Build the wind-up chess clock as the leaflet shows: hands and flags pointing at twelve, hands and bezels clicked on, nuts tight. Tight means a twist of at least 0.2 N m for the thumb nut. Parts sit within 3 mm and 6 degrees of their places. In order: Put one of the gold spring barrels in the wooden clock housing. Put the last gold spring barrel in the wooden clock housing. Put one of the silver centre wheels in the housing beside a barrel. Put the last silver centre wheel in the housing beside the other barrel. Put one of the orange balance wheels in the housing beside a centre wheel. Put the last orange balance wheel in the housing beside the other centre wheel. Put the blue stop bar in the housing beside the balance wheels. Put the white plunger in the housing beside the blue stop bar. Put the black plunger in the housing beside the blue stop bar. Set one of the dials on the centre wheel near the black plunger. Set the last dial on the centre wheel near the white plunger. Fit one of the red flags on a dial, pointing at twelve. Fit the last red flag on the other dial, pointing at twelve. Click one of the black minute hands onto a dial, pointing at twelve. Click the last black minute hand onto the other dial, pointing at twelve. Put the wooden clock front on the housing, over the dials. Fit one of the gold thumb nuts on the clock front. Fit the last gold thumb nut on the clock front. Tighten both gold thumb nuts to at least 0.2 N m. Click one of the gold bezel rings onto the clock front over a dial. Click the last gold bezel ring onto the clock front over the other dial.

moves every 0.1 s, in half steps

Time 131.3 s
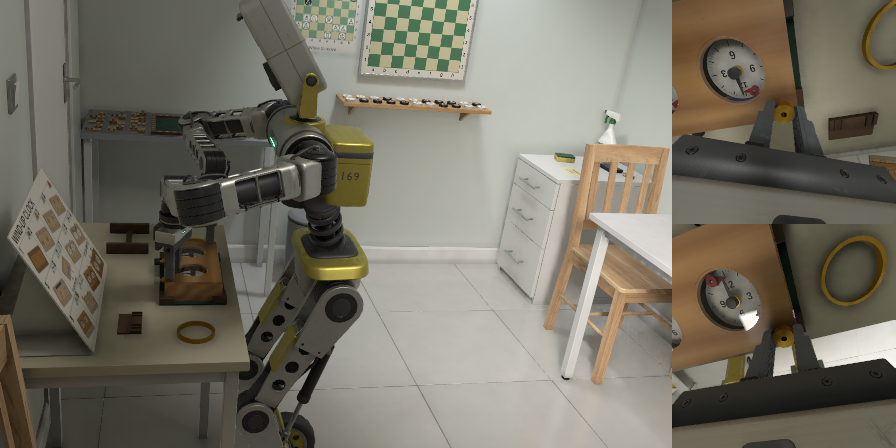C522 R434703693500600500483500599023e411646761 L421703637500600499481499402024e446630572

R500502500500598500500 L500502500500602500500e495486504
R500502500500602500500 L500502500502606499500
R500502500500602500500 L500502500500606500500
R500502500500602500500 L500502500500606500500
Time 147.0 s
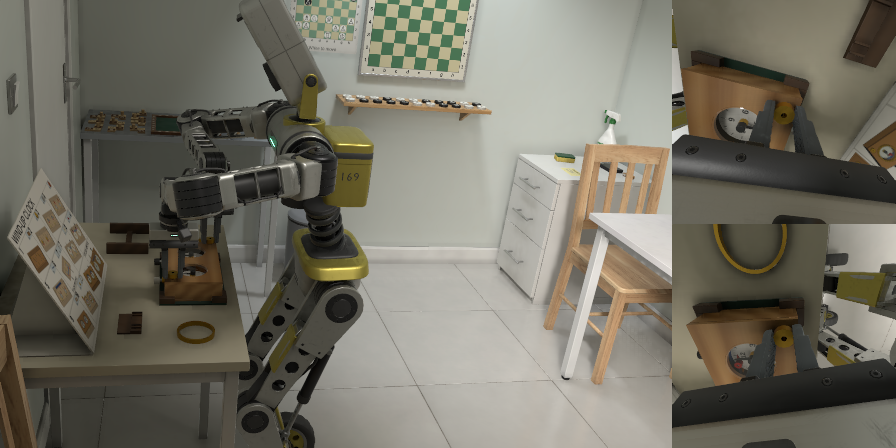C522 R434704693500600500593500538022e410644760 L421704637500600500403500475024e445627573

R500500500500606500500 L501502502500606500500
R500500500500606500500 L501502502500606500500e496490502
R500500500500606500500 L501502502500608500500
R500500500500608500500 L501502502500608500500
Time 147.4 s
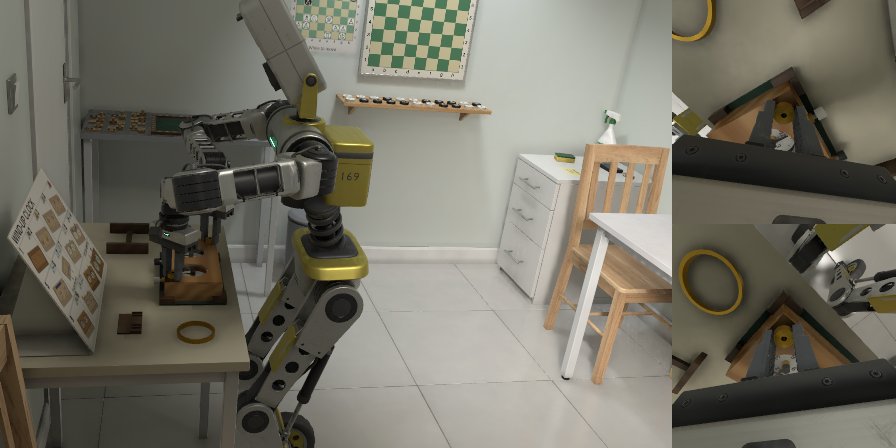C522 R434704693500600500588500453022e412649761 L421704637500600500419500559024e444625573

R500500500500608500500 L501502502500606500500
R500500500500606500500 L501502502500606500500e497486503
R500500500500606500500 L501502502499606498500
R500500500500606500500e509520500 L501502502499608498500
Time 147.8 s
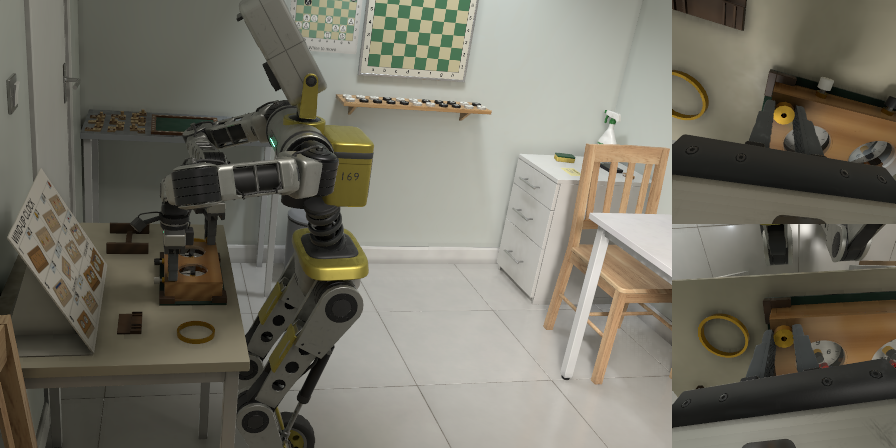C522 R434704693500600500529500404022e414655762 L421704637500600500484500599024e443623574

R500500500500606500500 L500502500500608500500
R500500500500606500500 L500502500500606500500
R500502500500608500500 L500502500500606500500
R500502500500600500500 L500502500500600500500e496490506
